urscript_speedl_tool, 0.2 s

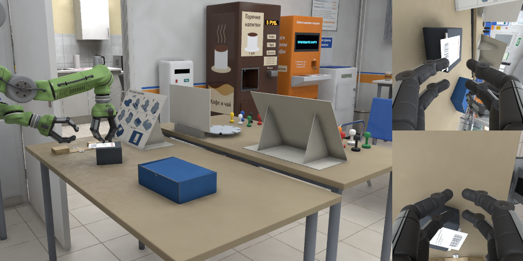R -373 369 1519, 0 100 0, -81 0 -58, 12, tips 18 -14 147, 18 14 147, -18 14 147, -18 -14 147. L -534 372 1630, 90 37 23, 36 -93 9, 24, tips 18 20 146, 18 -20 147, -18 -20 146, -18 20 147. Base. Camera 510, 0 22 98, 100 0 0

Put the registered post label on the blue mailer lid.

speedl(in_tool([-0.003, 0.002, -0.001, 0.00, 0.00, 0.00]), a=5) # right
rq_move(231) # right
set_thumb([0.000, 0.000, 0.000]) # right
set_index([0.000, 0.000, 0.000]) # right
set_middle([0.000, 0.000, 0.000]) # right
set_ring([0.000, 0.000, 0.000]) # right
speedl(in_tool([0.009, -0.127, 0.112, 0.00, 0.00, 0.00]), a=5) # left
rq_move(207) # left
set_thumb([0.000, 0.000, 0.000]) # left
set_index([0.000, 0.000, 0.000]) # left
set_middle([0.000, 0.000, 0.000]) # left
set_ring([0.000, 0.000, 0.000]) # left
set_base([-0.001, 0.002, 0.00])
